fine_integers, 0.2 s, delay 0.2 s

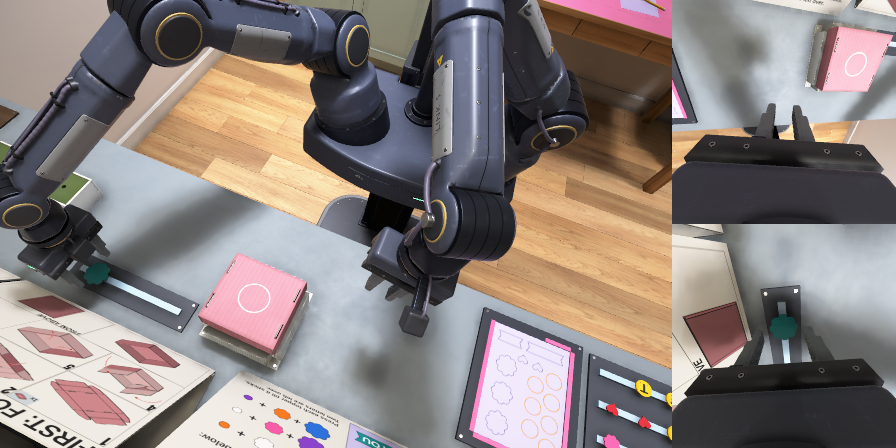R 558 -469 54, 0 0 -100, -100 2 0, 59. L 450 37 204, 0 -21 -98, -3 -98 21, 24. Base. Camera 694 9 745, -50 -12 -86, -36 93 9
55824,-46881,5358,-21939,22452,6,5887,44963,3746,20351,29263,-384,-11,2372,0,0,0

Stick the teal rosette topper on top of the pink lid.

55952,-46904,3874,-21928,22461,-4,5887,44961,3751,20351,29261,-384,-14,2372,9,-1,0
